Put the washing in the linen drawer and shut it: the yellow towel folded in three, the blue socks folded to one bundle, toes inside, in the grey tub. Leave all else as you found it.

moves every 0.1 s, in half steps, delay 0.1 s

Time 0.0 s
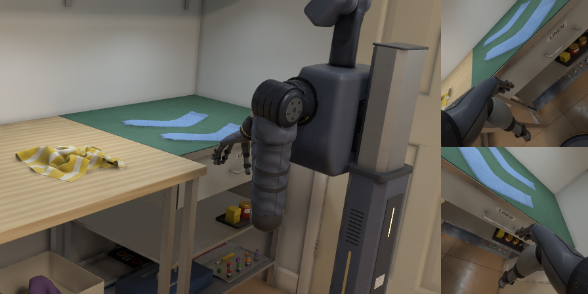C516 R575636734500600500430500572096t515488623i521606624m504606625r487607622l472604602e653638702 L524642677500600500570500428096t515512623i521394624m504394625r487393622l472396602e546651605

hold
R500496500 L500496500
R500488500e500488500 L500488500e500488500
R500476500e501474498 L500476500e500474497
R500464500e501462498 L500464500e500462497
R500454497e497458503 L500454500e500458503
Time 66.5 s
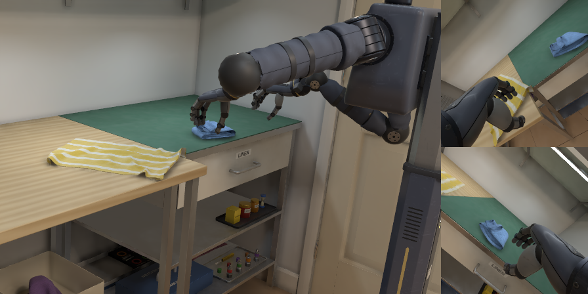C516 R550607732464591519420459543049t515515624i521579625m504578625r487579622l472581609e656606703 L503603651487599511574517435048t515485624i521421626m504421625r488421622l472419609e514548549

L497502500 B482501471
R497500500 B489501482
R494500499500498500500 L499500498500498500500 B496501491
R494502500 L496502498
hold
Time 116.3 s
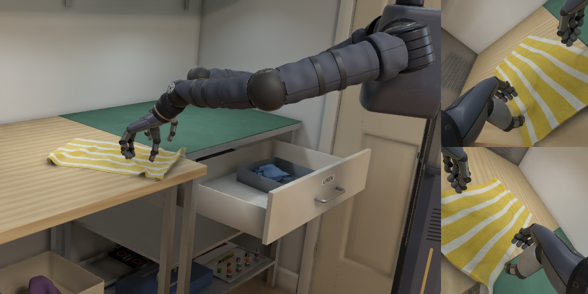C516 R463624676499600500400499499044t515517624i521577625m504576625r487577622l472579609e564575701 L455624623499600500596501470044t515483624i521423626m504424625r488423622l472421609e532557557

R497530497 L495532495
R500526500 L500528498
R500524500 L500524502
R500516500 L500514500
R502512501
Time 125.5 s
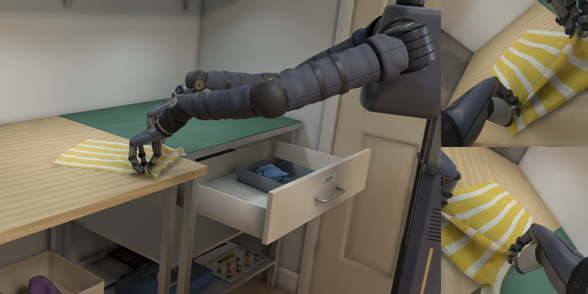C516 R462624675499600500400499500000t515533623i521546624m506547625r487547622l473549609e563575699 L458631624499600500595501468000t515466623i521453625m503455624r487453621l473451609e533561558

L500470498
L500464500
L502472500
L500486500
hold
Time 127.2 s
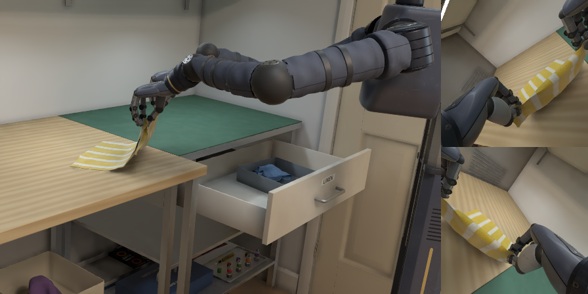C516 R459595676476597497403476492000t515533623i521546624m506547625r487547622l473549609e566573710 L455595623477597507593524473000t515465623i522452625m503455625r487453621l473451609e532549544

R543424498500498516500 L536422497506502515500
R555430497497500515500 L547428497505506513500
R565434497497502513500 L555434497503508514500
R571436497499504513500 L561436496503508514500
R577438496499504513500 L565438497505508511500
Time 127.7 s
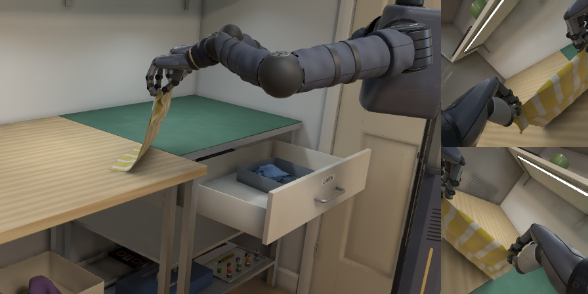C516 R471574675462592496408461491000t516533623i521547624m506547625r487547622l473549609e573574719 L465574622463592512588539471000t515465623i522452625m503455624r487453621l473451609e535543534

R579438495499504513500 L565438497505508511500
R577438496498504511500 L567440496503508512500e515476468
R571444497498504511500 L561444496502508510500
R545466498 L536466497
R515488501500502500500 L512488499
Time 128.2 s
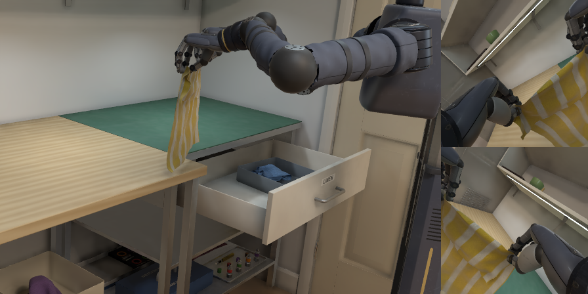C516 R491557674450587497413450495000t515533623i521547624m506547626r487547622l473549609e579576725 L482557621454587519580550467000t515465623i522452625m503455624r487453621l473451609e539539524

L498500500500502500500
hold
hold
hold
hold
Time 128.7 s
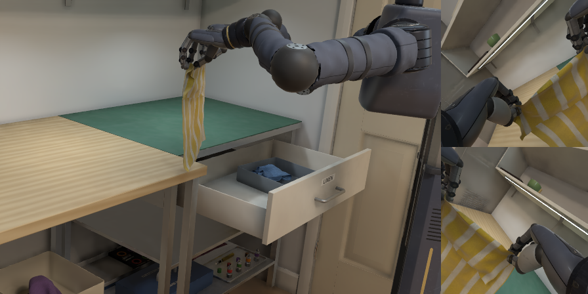C516 R493556674450587497413450496000t515533623i521547624m506547626r487547622l473549609e579576725 L484556621454587520579550466000t515465623i522452625m503455624r487453621l473451609e539538524

R502498500 L502498501
hold
hold
R502498500
hold
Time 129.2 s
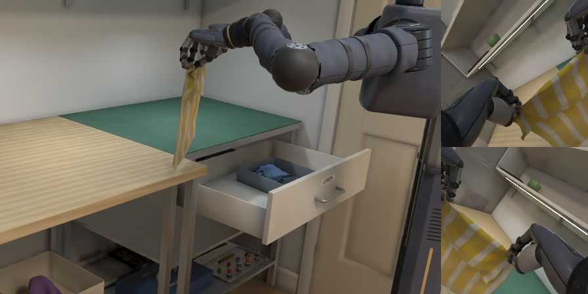C516 R493555674450587497413450496000t515533623i521547624m506547626r487547622l473549609e579576725 L484555621454587520580550466000t515465623i522452625m503455624r487453621l473451609e539538524

hold
hold
B500500498
B500500489
B500500474
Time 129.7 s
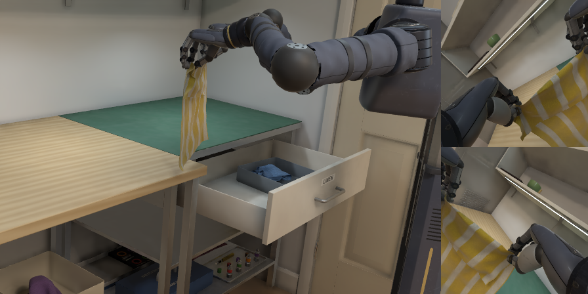C516 R494555674450587497413450496000t515533623i521547624m506547626r487547622l473549609e579576725 L484555622454587520579550466000t515465623i522452625m503455624r487453621l473451609e539538524

R501500504 L501498504 B500500458
B500500446
R502500506 L502500506 B500500437
L501500504 B500500431
R503500501 B500500428
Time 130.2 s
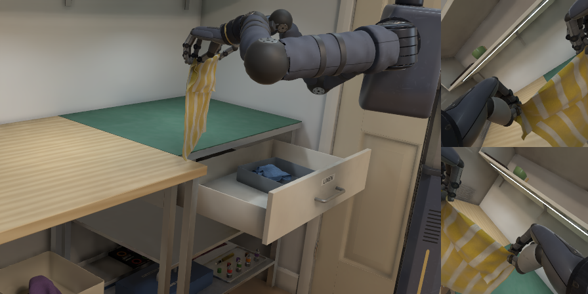C516 R504555696451587506414450510000t515533623i521547624m506547626r487547622l473549609e597576733 L486555646458587527573550453000t515465623i522452625m503455624r487453621l473451609e525538541

B500500429
B500500433
B500500441
B500500452
R498498497 L499500496 B500500466
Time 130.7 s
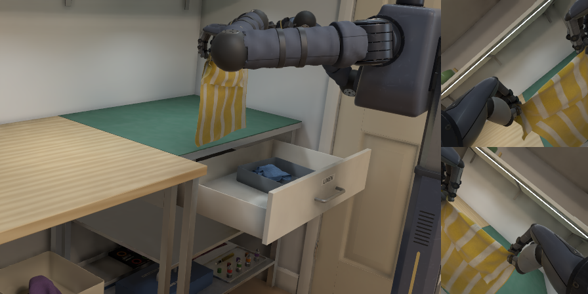C516 R528555728453587518419450532000t515533623i521546624m506547626r487547622l473549609e627576739 L498555684466587537559550436000t515465623i522452625m503455624r487453621l473451609e508538572

B500500481
L498500494
R498500494
hold
R500498500
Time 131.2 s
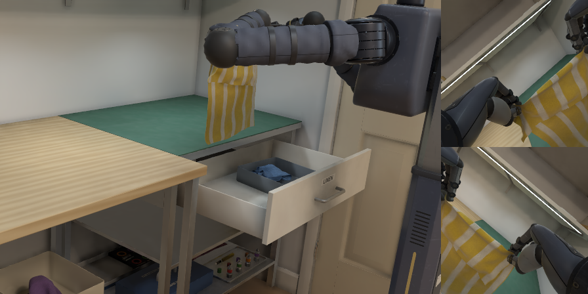C516 R535555734455587521422450537000t515533623i521546624m506547626r487547622l473549609e634576739 L502555692468587539554550432000t515465623i522451625m503455624r487453621l473451609e505538580

hold
R501500501
hold
hold
hold
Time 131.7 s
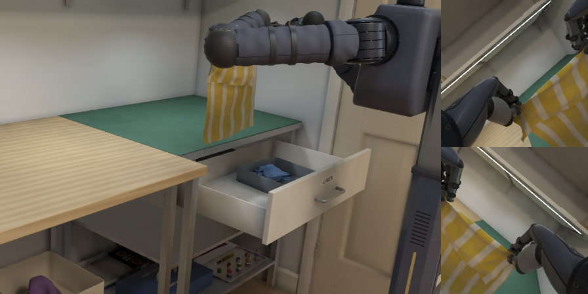C516 R535555734455587521422450537000t515533623i521546624m506547626r487547622l473549609e634576739 L502555692468587539554550433000t515465623i522451625m503455624r487453621l473451609e505538580

hold
hold
hold
hold
R510524475 L507520478499504498500
R520550450499502498500 L513542457499510498500
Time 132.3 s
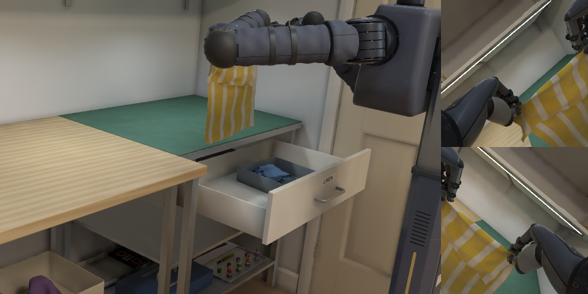C516 R535555734455587521422450537000t515533623i521546624m506547626r487547622l473549609e634576739 L502555692468587539554550433000t515465623i522451625m503455624r487453621l473451609e505538580

R524562439499502496500 L516552449499510498500
R522562446499502496500 L516554454497508497500
R519568462498500494500 L515562468493506495500
R517572474496500493500 L516570478492504494500
R517576483495500491500 L515574484492502494500e508518485
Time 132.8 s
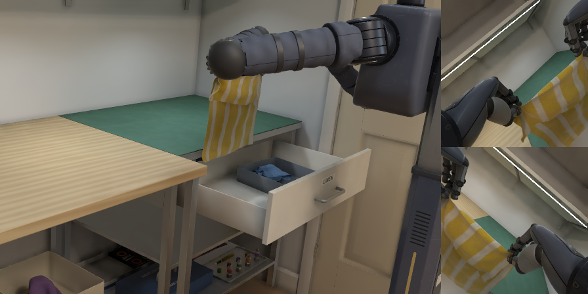C516 R540571721458588520420453538000t515533623i521546624m506547626r487547622l473549609e640585733 L506569681473588538550547427000t515465623i522451625m503455624r487453621l473451609e508543567

R515576484496500490500 L515574484492500494500e508520493
R512572487496500490500 L512572487493500495500e507524496
R511570488496500493500 L512572489493500495500e507524499
R508568493496500493500 L509568492493500495500
R505564496498500494500 L505564496495500497500
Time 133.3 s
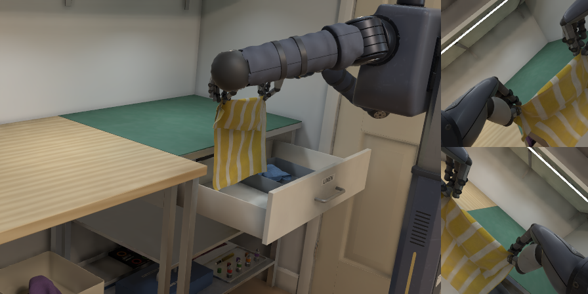C516 R544591716465592517417461540000t515533623i521546624m506547626r487547622l473549609e649592727 L510589677478592532552539424000t515465623i522451625m503455624r487453621l473451609e510549564

R503562497499500496500e520510493 L503560497495500497500
R503558497497500497500 L503556497
R509552495497500497500 L508554493496500498500
R518550487499500496500 L518552487
R527546479499500496500 L530548479497500497500
